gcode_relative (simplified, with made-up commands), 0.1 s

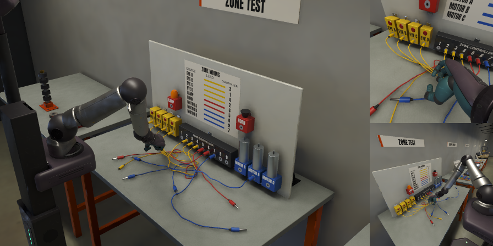R 511 41 76, 3 45 -89, 100 -2 2, 14, tips 17 27 107, 17 67 108, 6 44 74, -10 40 66, -21 39 60. Base. Camera -447 -1404 1077, 56 69 -45, 77 -64 -2

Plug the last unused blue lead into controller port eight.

G91 G1 X-8.3 Y0.8 Z-9.7 A0.0 B0.0 C3.3 S13.5
